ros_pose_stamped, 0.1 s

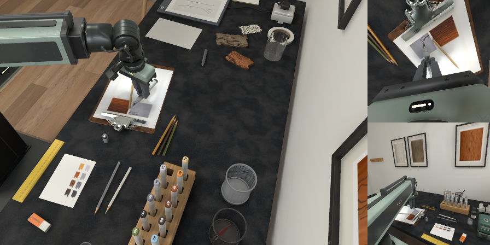R 539 264 804, 3 14 -99, -98 20 0, 15. Camera 862 -310 1534, -17 56 -81, 94 33 3
pose: {position: {x: 0.5393, y: 0.2644, z: 0.8041}, orientation: {x: -0.629, y: 0.774, z: 0.045, w: 0.057}}
gripper: {position: 0.0153}

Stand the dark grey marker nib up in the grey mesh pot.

pose: {position: {x: 0.5393, y: 0.2644, z: 0.8131}, orientation: {x: -0.629, y: 0.774, z: 0.044, w: 0.057}}
gripper: {position: 0.0000}
